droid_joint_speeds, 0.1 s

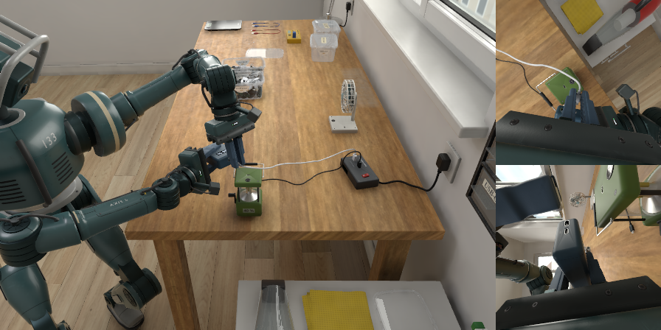R joints 87 -22 -95 60 0 23 -15, 335 399 150, -27 96 -7, 22 -1 -97, 30. L joints -34 110 55 103 -75 93 24, 433 386 180, 22 -1 -97, -8 -100 -1, 10. Torso joints 182. Camera 1038 -124 761, -60 53 -60, 69 73 -3

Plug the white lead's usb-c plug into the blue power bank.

[0.00, -0.01, 0.00, -0.01, 0.00, 0.00, 0.00, 1.00, 0.00, -0.02, 0.00, 0.00, 0.02, -0.01, -0.09, 1.00, 0.000]
